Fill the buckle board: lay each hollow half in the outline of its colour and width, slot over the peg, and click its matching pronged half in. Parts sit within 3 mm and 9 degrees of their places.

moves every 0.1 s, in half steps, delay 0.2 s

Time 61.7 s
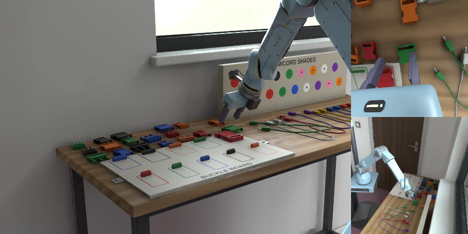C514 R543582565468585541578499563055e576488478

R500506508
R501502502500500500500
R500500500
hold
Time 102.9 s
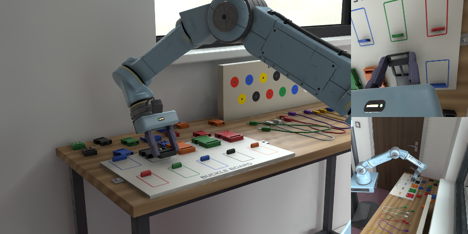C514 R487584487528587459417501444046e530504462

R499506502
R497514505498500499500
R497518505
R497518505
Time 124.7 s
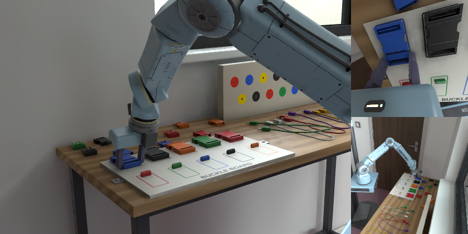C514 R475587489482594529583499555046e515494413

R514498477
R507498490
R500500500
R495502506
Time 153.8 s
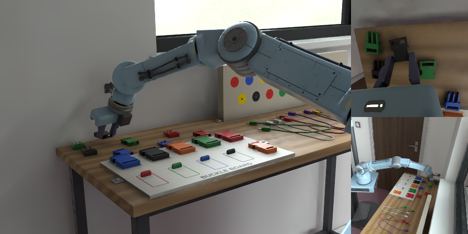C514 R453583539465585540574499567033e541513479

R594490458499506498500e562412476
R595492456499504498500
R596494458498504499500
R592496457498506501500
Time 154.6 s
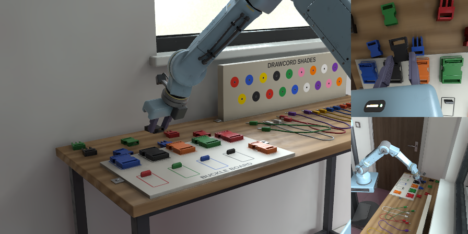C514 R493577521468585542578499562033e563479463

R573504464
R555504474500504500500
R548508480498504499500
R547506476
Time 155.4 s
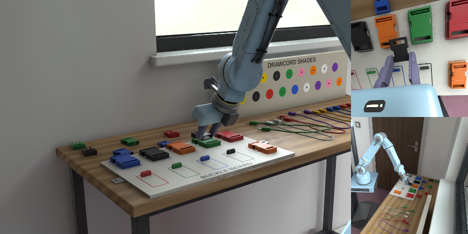C514 R523579508470585543581500558033e558468440

R563520471500504500500
R544518481
R524514489499502498500
hold
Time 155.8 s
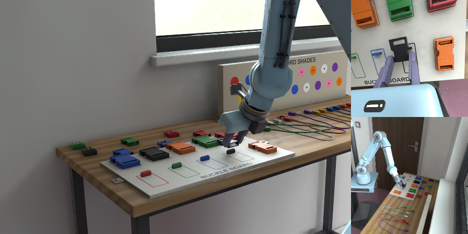C514 R538582501471585544583500555033e555468437

hold
hold
R498504501
R498508501502500501500
R498514501
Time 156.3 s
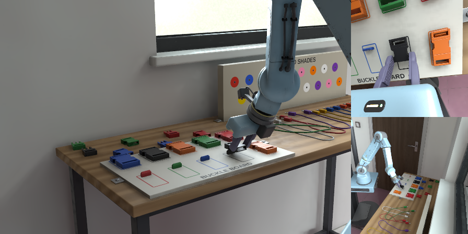C514 R540583500472585544584499555033e554469437

R500516500
R500514500
R500512500
R500508500
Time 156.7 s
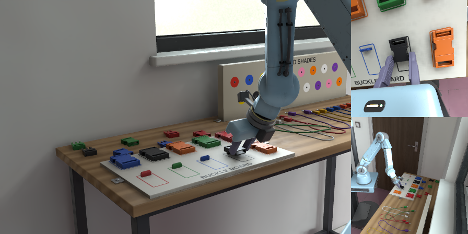C514 R539586500471584545583499555033e550471438

hold
hold
R500500500
hold
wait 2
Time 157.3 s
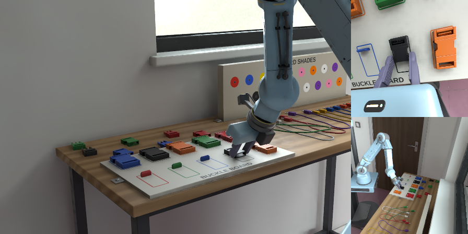C514 R539587500471584545584499555033e549472439

R500500500500500500510
R500500500500500500508
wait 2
R500496500
R501484502
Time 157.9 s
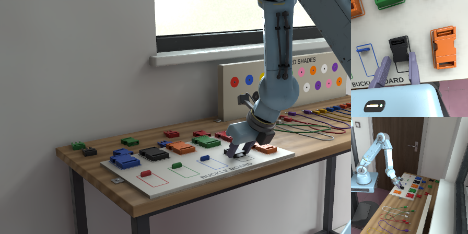C514 R540587500471584545584499555041e549472439

R489472505
R457466510
R427468515498502499500
R409474518
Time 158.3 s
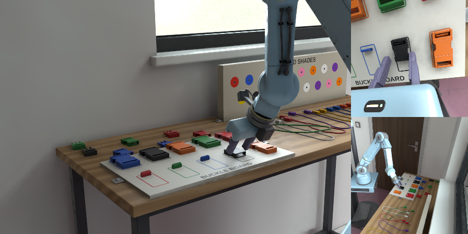C514 R538583501471584545584499555041e553469436

R406482519498504499500
R406490519498504499500
R407492518498502499500
R407494518498502499500e497524549
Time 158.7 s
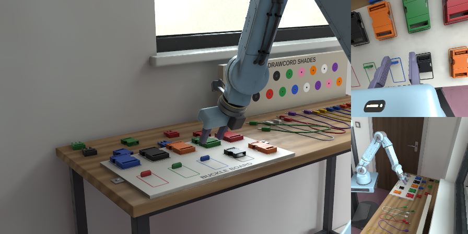C514 R518578505473586544585499553041e556469441

R401496518498504499500
R398498515498502499500
R399500519498502499500
R401502518498504499500
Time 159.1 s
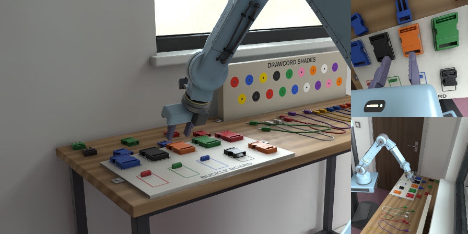C514 R497577509475587543586499551041e553476451

R399504517498504499500
R401504518498502499500
R402506520498502499500e452566537
R399510519498504501500e453578541
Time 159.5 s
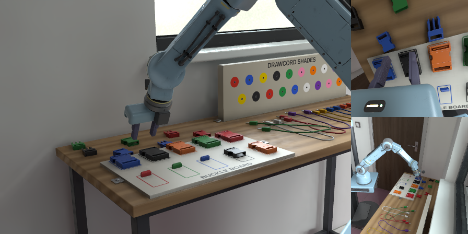C514 R475578513478588542587499549041e543487458

R404512520498504501500e453586539
R407514518498504499500e449596531
R420518517e451596525
R443518512498502501500e462576513
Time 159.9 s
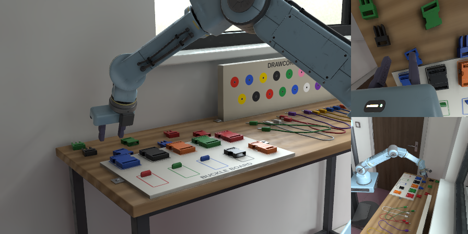C514 R454580517480589540589499546041e532506466

R469514507e477548507
R486504502e490520503
R496502501e499506502
hold
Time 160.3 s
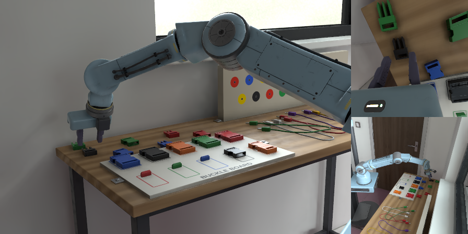C514 R443584519481590539589499545041e526518468

hold
R501510502
R501522502
R500530500
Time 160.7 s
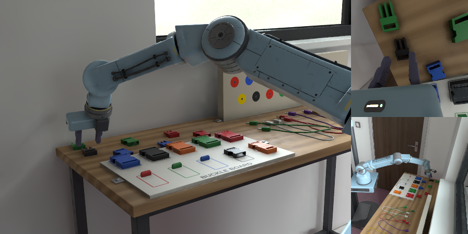C514 R443584519481590540589499545041e526518468

R499526498
R498516499
R496506499
hold
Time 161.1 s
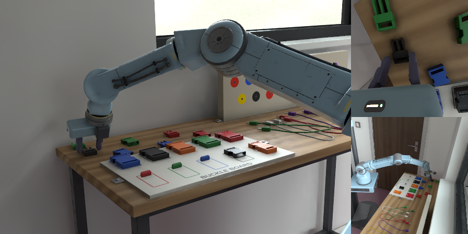C514 R443590519481590540589499545041e526521469

R500502500
R500500500500500500482
R500500500
hold
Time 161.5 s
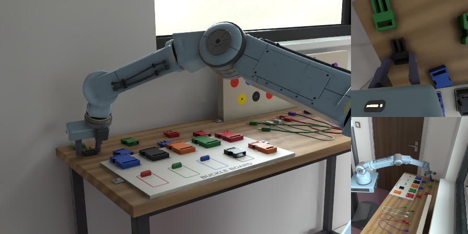C514 R443590519481590540589499545041e525521469

hold
hold
hold
hold
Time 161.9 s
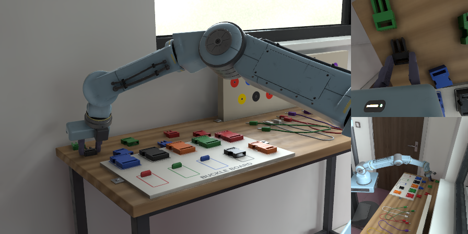C514 R443590519481590540589499545033e525521469

hold
R500482500
R506462498
R529452492
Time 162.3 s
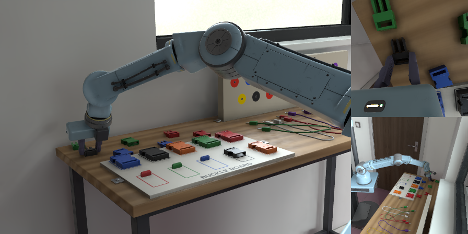C514 R443589519481590540589499545033e525520468

R558454483500498500500
R581464477
R594476471499498498500
R596488472499498498500
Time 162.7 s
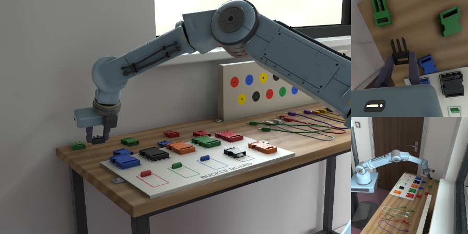C514 R454580516480589540589500546033e536504468

R598490472500498500500
R598494472500496500500
R600496471
R599498474499498498500
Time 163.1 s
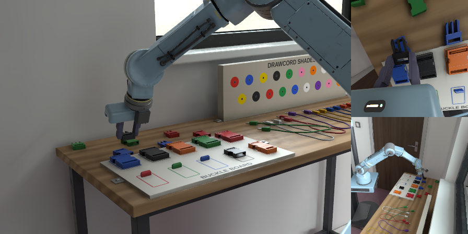C514 R475577510479589540588499548033e550487464

R596500472499498498500
R598500472498498499500
R598502472498496499500
R599504474500496500500
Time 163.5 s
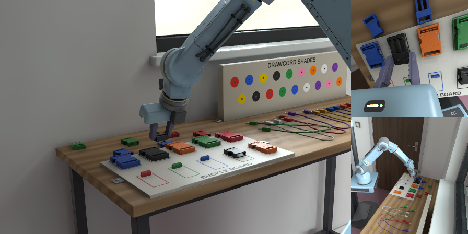C514 R496577504479590539587499549033e562476457

R596504472
R598506472500498500500e539466464
R595508475
R579508479499498498500
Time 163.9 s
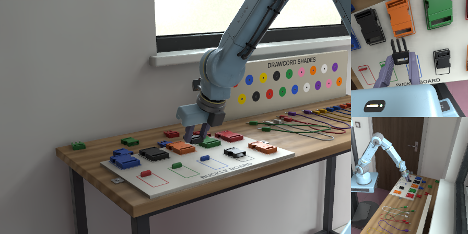C514 R518577497477590538586500552033e571467449

R563508480
R556510484500498500500e527492494
R556512484500498500500e547496511
R562514484500498500500
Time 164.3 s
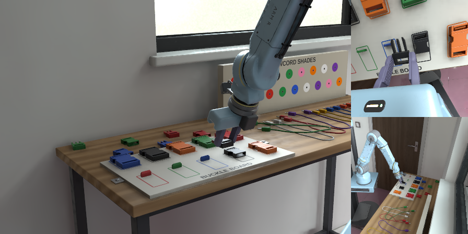C514 R533579493477590538585499553033e577463444

R561516482500498500500
R546516487500498500500
R529514492500498500500e523504516
R515510496
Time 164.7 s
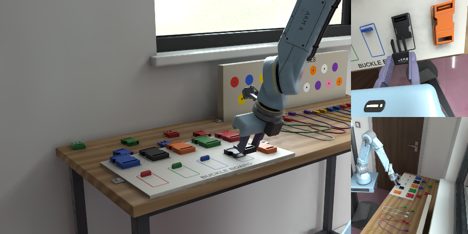C514 R545582489477590537584500554033e588464448

hold
hold
hold
R497508503
R495516504
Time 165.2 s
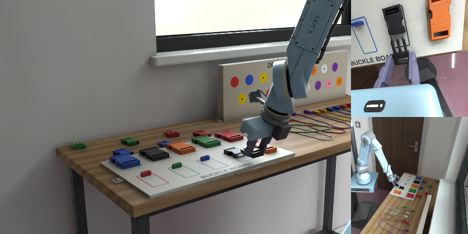C514 R547583489476590537584500554033e590464449

R495520506
R497518505
R496512507
R493504512
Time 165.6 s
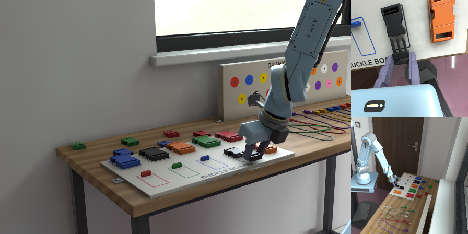C514 R546587490476590537584499555033e590467455

R489500518
R486500523
R484500523
R487500520
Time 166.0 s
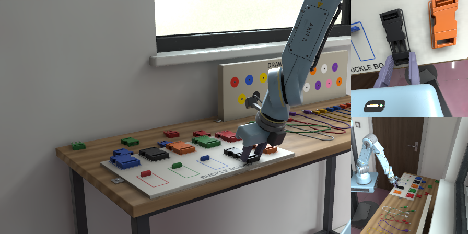C514 R544588493476590537584500554033e588468457

R490500515
R493500510
hold
hold
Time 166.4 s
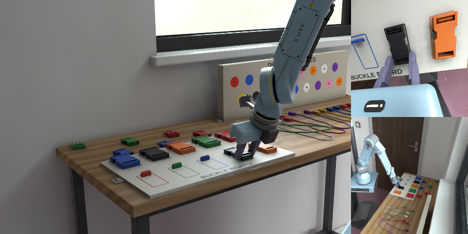C514 R542588496477590537584499555033e585469457

R498500501
R501500498
R503500497
R503500497
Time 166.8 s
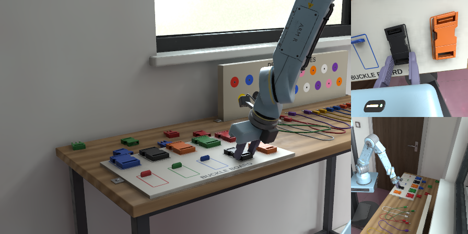C514 R542588496477590537584499555033e586469457

hold
hold
R500500500
R498498501500500500510
R499498502500500500508
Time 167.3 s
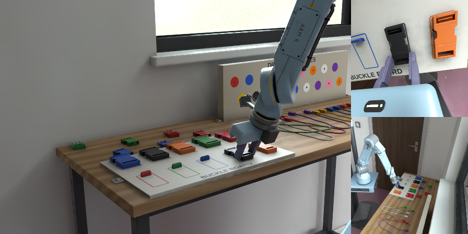C514 R542588496477590537584499554033e586469457

hold
hold
R500498500
R500486500
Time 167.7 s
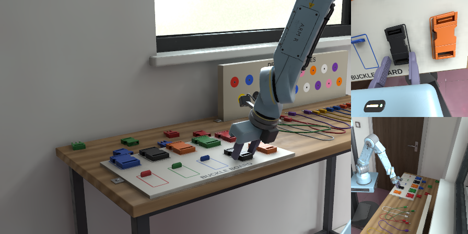C514 R542587496476590537584499554041e586469457

R499474502
R493476504
R483486505
R479494506499498498500e475498486
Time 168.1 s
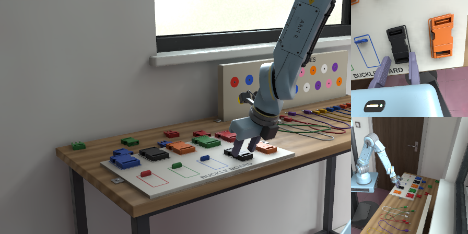C514 R542584497476590537584499554041e584466451

R479494506e473498487
R481492506e471498486
R478492504e470498484
R477492507e480500489
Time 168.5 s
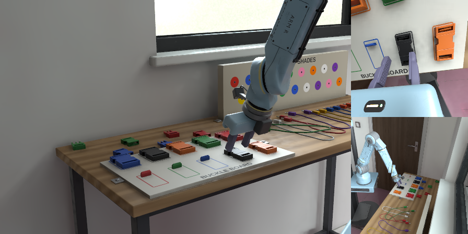C514 R538582498477590537583499555041e578465448

R477492507e494502500
R467492509498498499500e505506517
R450492514498496499500e509514533
R439492518498496499500
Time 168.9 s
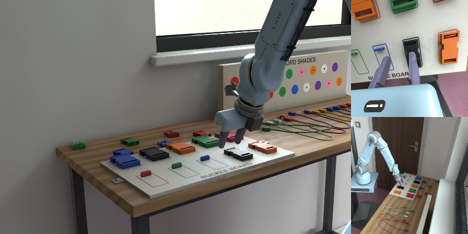C514 R533580499477590537583499555041e576466448

R432492518498496499500
R415492523498494499500
R400496529497494497500
R396498528497494497500
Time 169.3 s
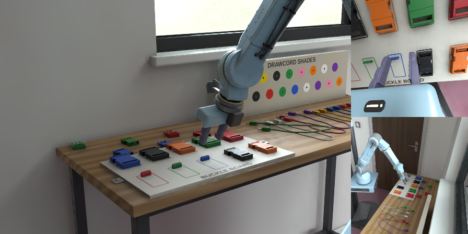C514 R519578503477591534582499558041e575471458

R395498526498494499500
R394500529498494499500
R394504531498494499500
R396508528498492499500
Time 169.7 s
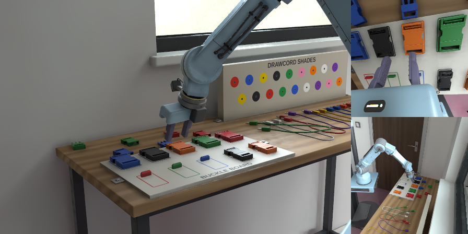C514 R496578509478592531579498562041e565482468

R398512528498492499500
R405516525498494499500
R421518523498496499500
R446518516498496499500
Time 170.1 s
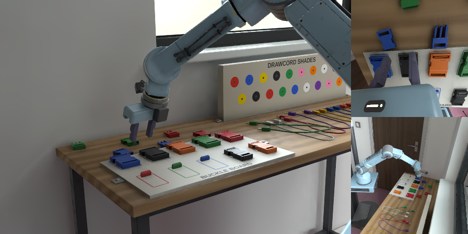C514 R473581515478594527575499566041e551498475

R469514509
hold
hold
hold
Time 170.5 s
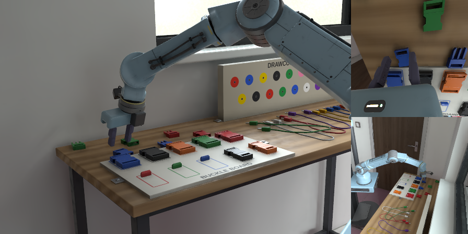C514 R463584518478594525574499567041e545506477

hold
R501512502
R501524502
R500530500500498500500
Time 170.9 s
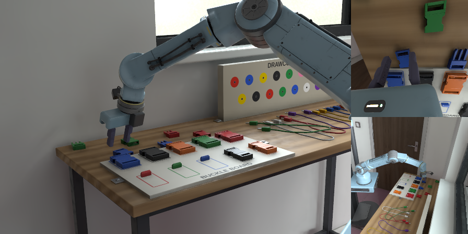C514 R463584518478594526574499567041e545506477

R500526500
R499518498
R497508497
R498502499
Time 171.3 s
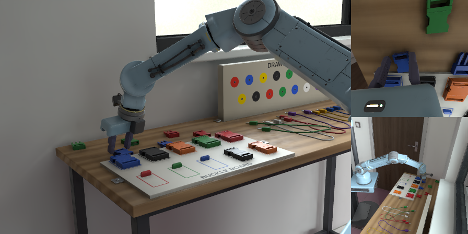C514 R463590519478594526573499568041e544508478

hold
hold
R500500500500500500482
hold
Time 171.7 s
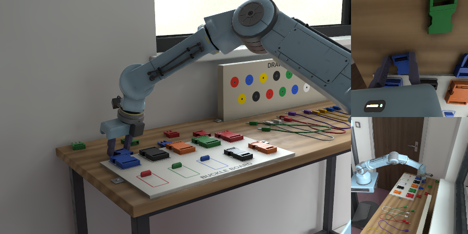C514 R462591518478594526573499568041e544509478

hold
hold
hold
hold
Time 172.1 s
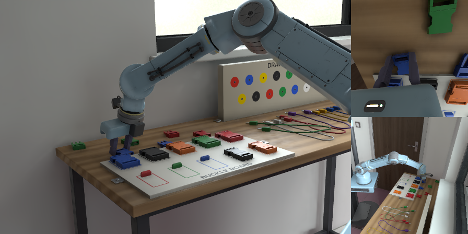C514 R462591518478594526573499568034e544509478

hold
hold
R500480500
R505462496
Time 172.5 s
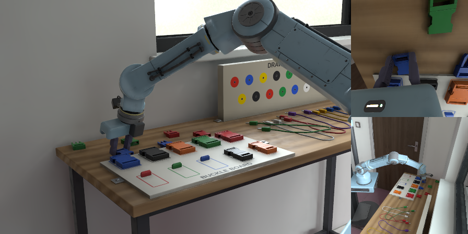C514 R462591518478594526573499568033e544509478

R526454488500502500500
R552460479500504500500
R573470471500506500500
R584482465500506500500
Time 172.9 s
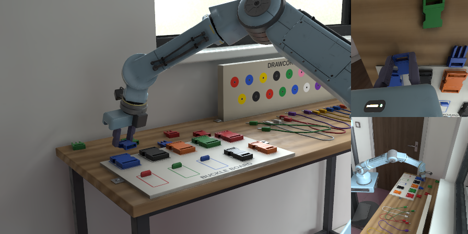C514 R468582516478594526574499567033e549500476

R586492465500508500500e558440477
R588496464500508500500e555444476
R588498464498508499500e549446469
R588500464498508499500e544450464
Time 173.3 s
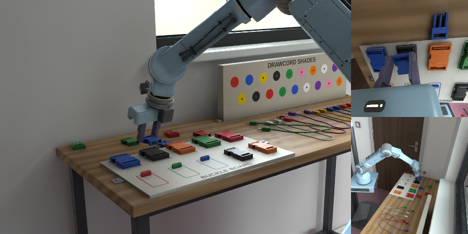C514 R487579508479594528578499563033e562486470

R588506464500508500500e539454464
R586508465500508500500e535458463
R580512466500506500500
R573516471499506498500
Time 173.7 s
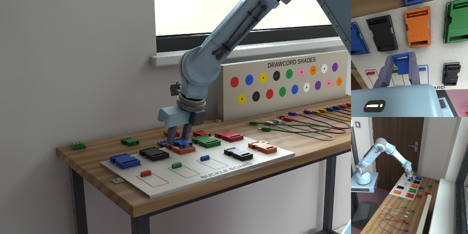C514 R506580500480594528581500558033e571475462

R550516479499506498500
R528514488
R513510494500502500500
hold
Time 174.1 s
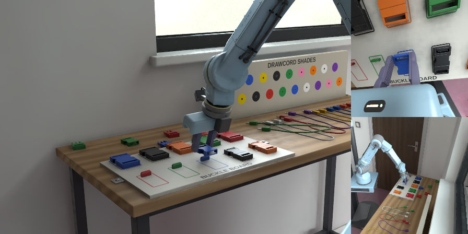C514 R517583496482594529583499555033e573471457

R500500500
hold
hold
R498504501
R499510502501500502500
